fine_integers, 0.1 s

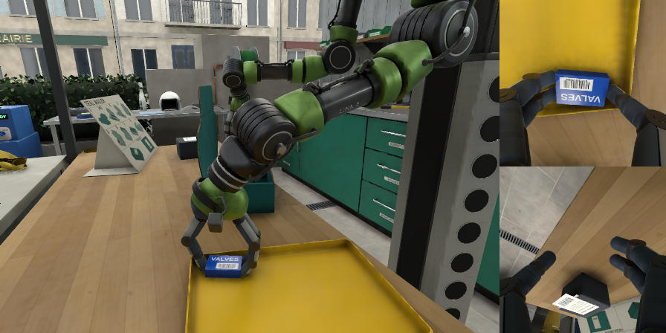R 486 -335 123, 14 -13 -98, 50 87 -4, 65, tips 0 -42 146, 12 41 147, -12 40 146. L 520 342 21, 0 0 -100, 99 -12 0, 54, tips 0 35 145, 12 -37 147, -12 -37 147. Base. Camera 491 754 316, -5 -96 -29, -100 5 -2
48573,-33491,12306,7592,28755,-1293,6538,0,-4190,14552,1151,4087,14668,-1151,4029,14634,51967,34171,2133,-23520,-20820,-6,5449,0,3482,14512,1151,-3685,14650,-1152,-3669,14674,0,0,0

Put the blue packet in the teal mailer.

48568,-33514,12300,7591,28754,-1299,6531,0,-4201,14553,1152,4143,14648,-1152,4063,14636,51870,33952,3953,-23786,-20507,8,4002,0,2439,14334,1151,-2725,14546,-1151,-2716,14570,-1,-5,-3
